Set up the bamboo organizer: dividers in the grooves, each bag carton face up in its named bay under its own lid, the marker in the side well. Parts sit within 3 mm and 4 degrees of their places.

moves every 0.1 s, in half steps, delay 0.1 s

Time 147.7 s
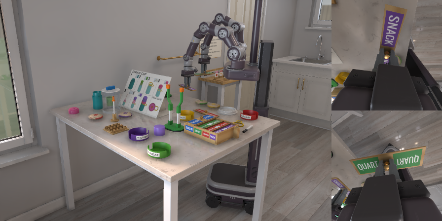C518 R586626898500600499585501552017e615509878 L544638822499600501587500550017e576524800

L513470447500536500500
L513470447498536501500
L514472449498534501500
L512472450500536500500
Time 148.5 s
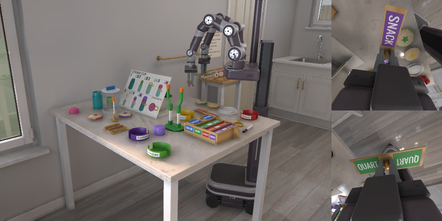C518 R586626898500600499585501552017e615509878 L550626800500600500600500497017e582509784

L504490485500510500500
hold
L501498497500502500500
hold
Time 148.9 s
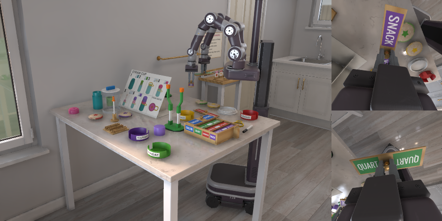C518 R586626898500600499585501552017e615509878 L550625798500600500600500493017e583508783

hold
hold
B492497502
B479492505
B465487508
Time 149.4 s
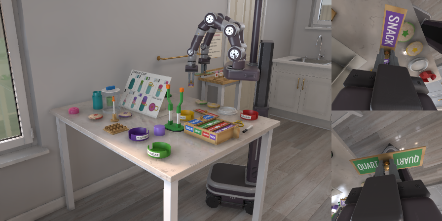C518 R586627898500600499585500552017e616509878 L550625798500600500600500493017e584508783

B455483510
B449480511
B448479511
B451481510
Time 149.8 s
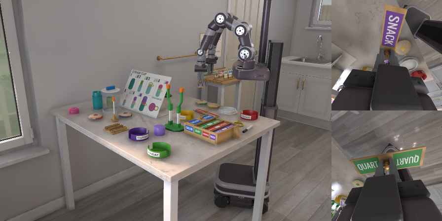C518 R607626898499600499584501555017e639508880 L575625797499600500600501496017e610508783

B460485509
B473490506
B487495503
B493499500
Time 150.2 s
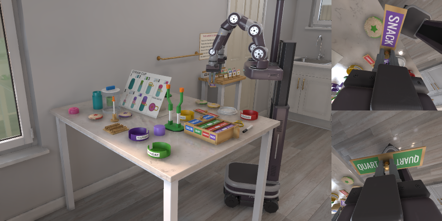C518 R621626899499600499582501557017e649509881 L591625798499600500600501498017e623508784

B487500497
B474500495
B461501493
B451501491
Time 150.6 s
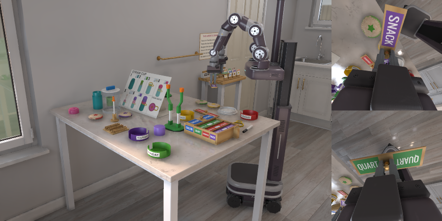C518 R624627899501600499583500556017e656509880 L593626797501600500600499497017e629508783

B443500490
B439500489
B436501488
B436501488
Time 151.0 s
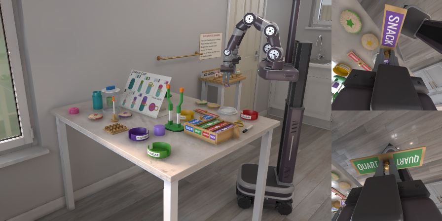C518 R657626895499600499585501553017e689509875 L623625794500600500600500494017e658508779

B439501489
B442501489
B450501490
B458500492
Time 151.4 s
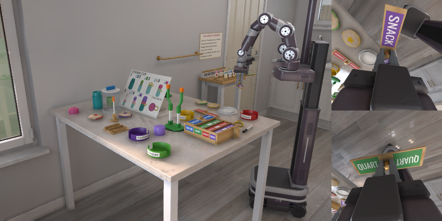C518 R682626891499600499586501551017e710509870 L645625791500600500600500491017e677508775

B469500495
B480500497
B492501499
B494505500
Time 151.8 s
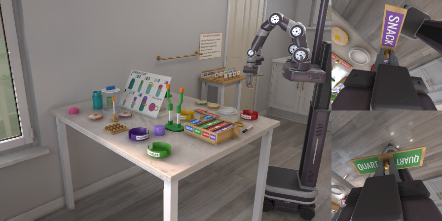C518 R698626887499600499587501549017e725509867 L659625789499600500599501489017e690508773

B486512501
B475521501
B466529502
B460534503
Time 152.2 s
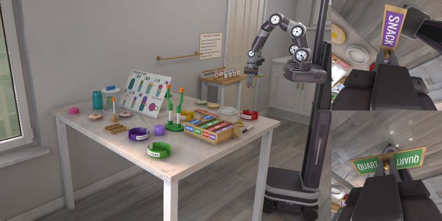C518 R701627880500600499587501549017e733508855 L663626782500600500599500489017e698508761

B454538503
B451540503
B452540503
B455538503
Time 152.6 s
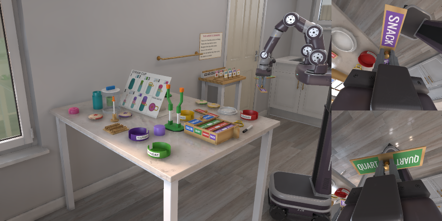C518 R715626859499600499587501550017e743508839 L677625760500600500600500490017e709508744

B458536503
B463531503
B471524502
B480517501
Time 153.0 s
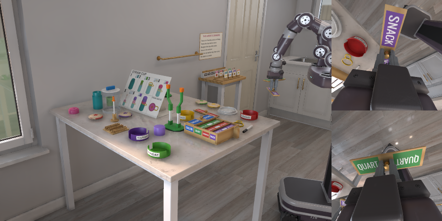C518 R727626839499600500586501551017e755509819 L690625739500600500600500491017e722508724

B491508501
B498505501
B501510501
B501521502
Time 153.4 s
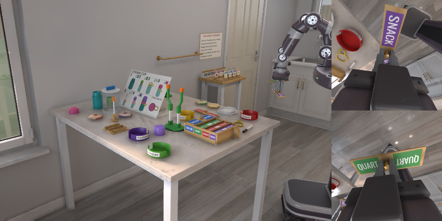C518 R730626832499600499586501551017e758509811 L694625733500600500600500492017e725508716

B500531504
B500541506
B500548507
B500555507
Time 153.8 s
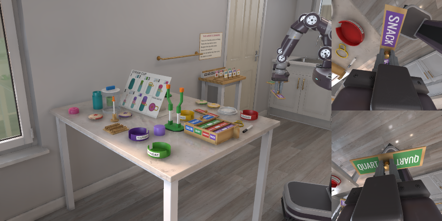C518 R726626820499600499585501552017e755508800 L690625721500600500600500493017e723508705

B500561507
B500565508
B500566509
B500568509
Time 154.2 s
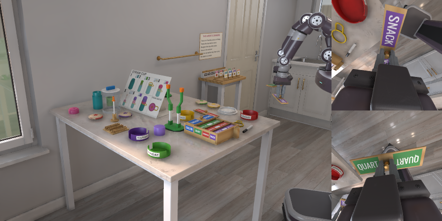C518 R717627794500600499584501554017e746509774 L684625693500600500600500495017e717508678

B500568509
B500567508
B500563508
B500557507
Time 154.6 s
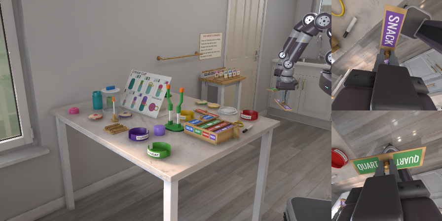C518 R708626763500600499583501556017e738509745 L677625661500600500600500497017e711508648

B500552507
B500544506
B500537505
B500528503
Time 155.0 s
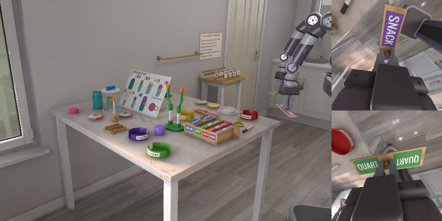C518 R701626738500600500582500558017e732509721 L673625636500600501600500500017e706508624

B500517502
B500508501
B505507503
B513514506
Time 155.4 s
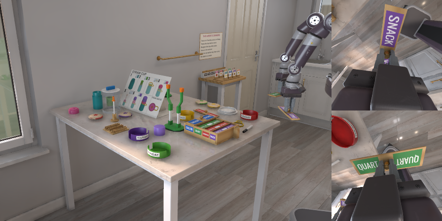C518 R699626729500600500581501559017e728509712 L671625627500600500600500500017e704508614

B522526511
B530536515
B535543518
B537545518
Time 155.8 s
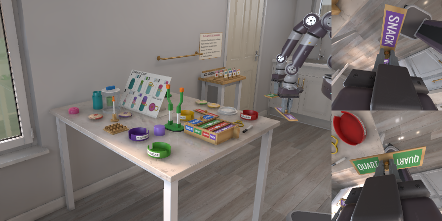C518 R687626720499600499579501561017e717508702 L663625617499600500600501503017e695508604

B537544518
B532539516
B524530512
B517520508
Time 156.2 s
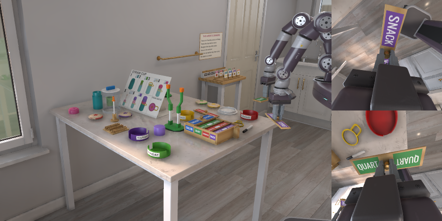C518 R661626696500600500576500565017e692508681 L642626592500600501600500509017e677508581

B508508504
B507501502
B516500503
B529501505
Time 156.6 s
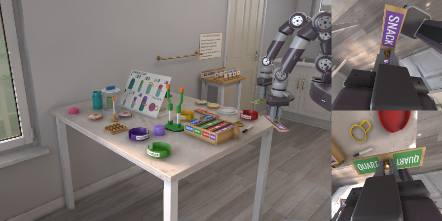C518 R657626692500600500575501566017e689508679 L640625588500600501599500510017e674508579

B540503506
B550504508
B556504510
B557504510
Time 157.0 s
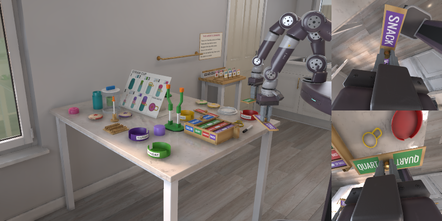C518 R639626692499600499574501568017e671509678 L624625587499600500599501512017e658508578

B557504509
B553503509
B549503509
B541503507
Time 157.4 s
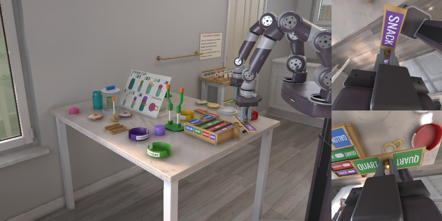C518 R612626689500600499572501570017e645508676 L599625584500600500599500515017e635508576

B532502505
B519501503
B507501502
hold
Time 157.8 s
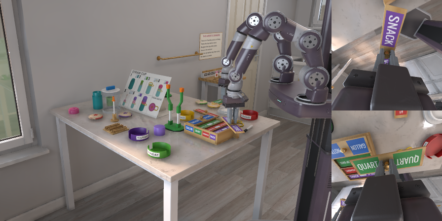C518 R595627687500600499570500571017e630508675 L585625581500600500599500517017e621508574

hold
hold
hold
hold
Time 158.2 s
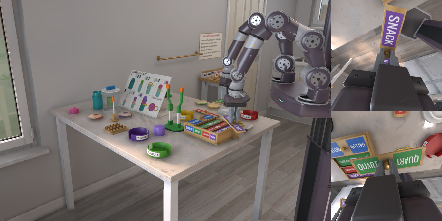C518 R598626687499600499570501571017e630508675 L587625581499600500599501517017e621508574

hold
hold
hold
hold
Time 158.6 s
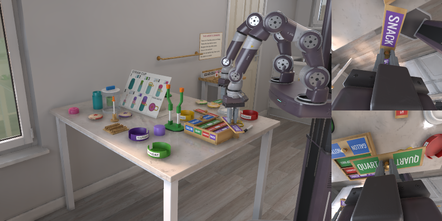C518 R596626687500600499570501571017e629509675 L586625581500600500599500517017e621508574

L501504511500506500500
L500510524500514500500
L503516543500524500500
L507522557500530500500
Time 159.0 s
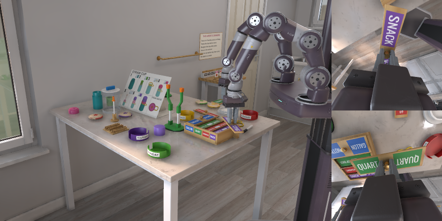C518 R596626687500600499570501571017e629509675 L586626584500600500599500512017e620509576

L508524563500534500500
L507524565501536502500
L504524564503536501500
L504526564502534499500
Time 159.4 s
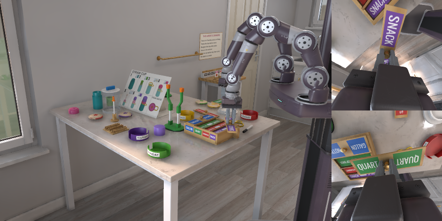C518 R596626687500600499570501571017e629509675 L586632597500600499599500487017e619514585

L504526564500534500500
L506526564501536502500
L506526564503536501500
L506524564502534499500
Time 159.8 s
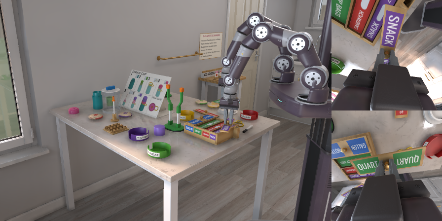C518 R596626687500600499570501571017e629509675 L587639613500600499591500459017e617522597

L506524564500534500500
L505524562500534500500
L504522556502530499500
L504518545503524501500
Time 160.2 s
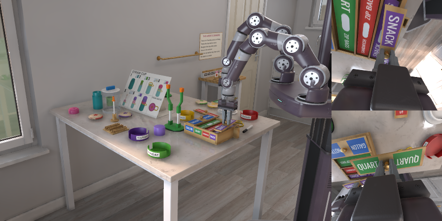C518 R596626687500600499570501571017e629509675 L587643626500600498580499440017e617527604

L502510528503516501500
L502504514500510500500
hold
hold
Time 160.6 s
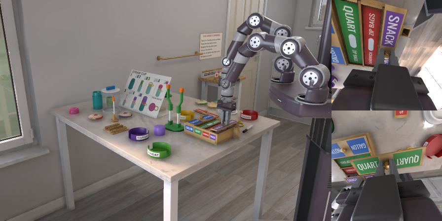C518 R596626687500600499570501571017e629509675 L587647633500600498571499429017e617532609

hold
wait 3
L502500499
L500504500
L500508500
